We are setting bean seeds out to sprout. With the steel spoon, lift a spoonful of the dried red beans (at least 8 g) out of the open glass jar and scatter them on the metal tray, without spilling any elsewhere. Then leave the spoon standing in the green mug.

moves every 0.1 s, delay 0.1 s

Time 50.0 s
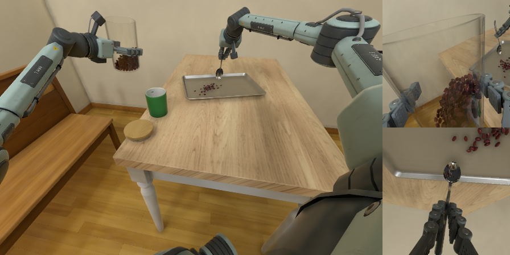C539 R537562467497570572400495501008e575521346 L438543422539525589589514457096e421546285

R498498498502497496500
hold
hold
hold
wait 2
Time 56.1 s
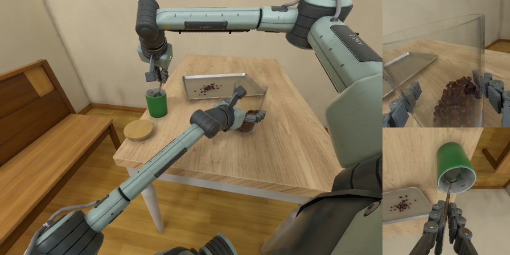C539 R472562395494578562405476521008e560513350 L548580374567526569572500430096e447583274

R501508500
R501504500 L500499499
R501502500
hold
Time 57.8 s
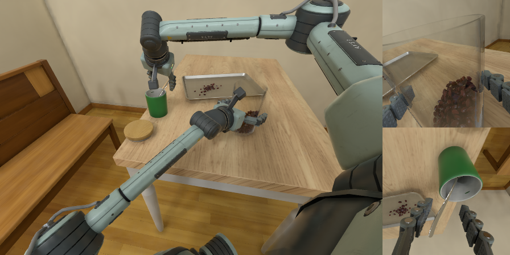C539 R472566396494578562405476521059e561515350 L548581375567526569572500430116e447583274

hold
R500497498 L498499498
R501492495 L494498494
R501483490e502491498 L488495487
R502474485e502487497 L481492480
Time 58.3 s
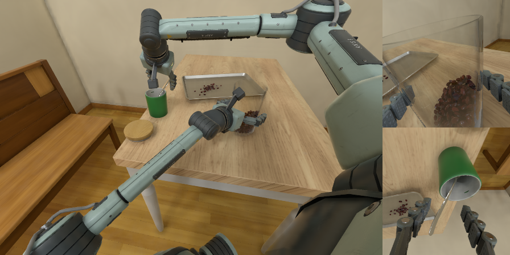C539 R473565395494578562405476521060e561515350 L547580373567526569572500430116e446584273

R502467481e503485496 L476490475
R502465478e502484496 L474490473
R502465478e500484496 L474490473
R502467480 L475490473
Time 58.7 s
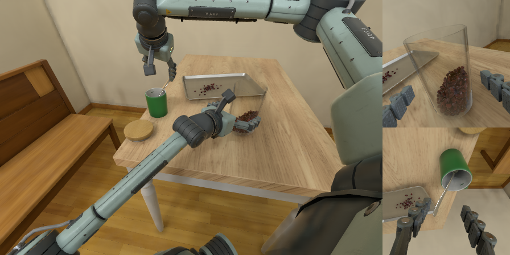C539 R473551386493578562405475521060e563509348 L537576363567526570572500431116e435589267

R501473483 L479492478
R501482489 L486494486e484500493
R501490495 L493497493e490499498
Le496499500
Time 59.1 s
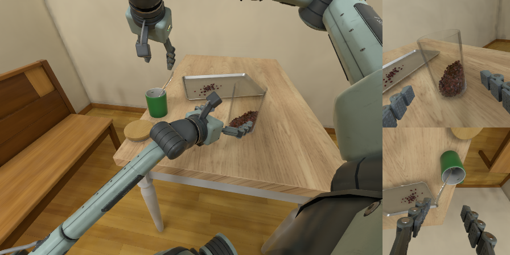C539 R474540379494578562405476521060e562504347 L528573353567526570572500431116e426591262

R500499500
hold
hold
hold
hold
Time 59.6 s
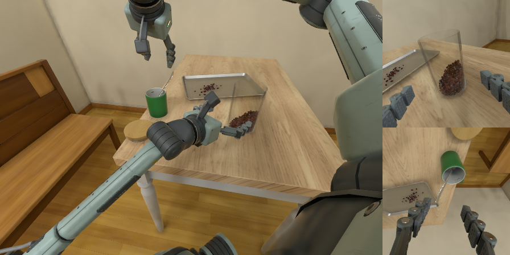C539 R474538379494578562405476521060e562503347 L527572353567526569572500430116e425590262

R500501501 L500501500
hold
hold
L500500501
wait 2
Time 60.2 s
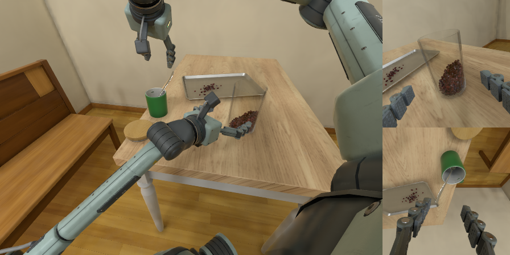C539 R474539379494578562405476521060e562503347 L527573353567526569572500430116e425590262

hold
hold
hold
hold
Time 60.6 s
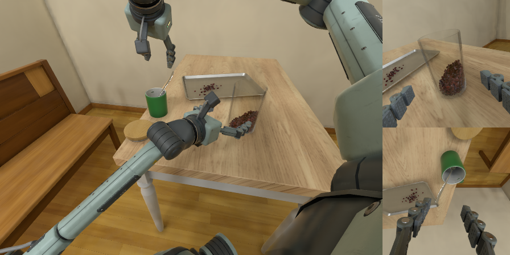C539 R474539379494578562405476521060e562503347 L527573353567526569572500430116e425590262

hold
hold
hold
hold
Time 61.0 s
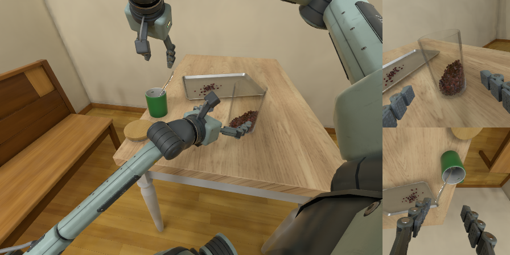C539 R474539379494578562405476521060e562503347 L527573353567526569572500430116e425590262

done
